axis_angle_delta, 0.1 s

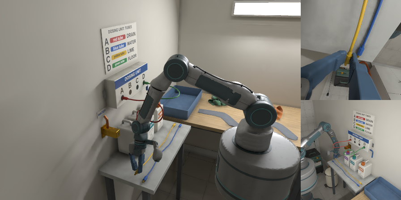R 551 185 857, -7 27 -96, -100 1 8, 14. Base. Camera 82 971 1712, 41 -81 -43, -90 -44 -1

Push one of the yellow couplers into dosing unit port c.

position: -0.4 3.5 4.8; rotation: -0.64 0.09 -0.76 4.6; gripper: 0.0
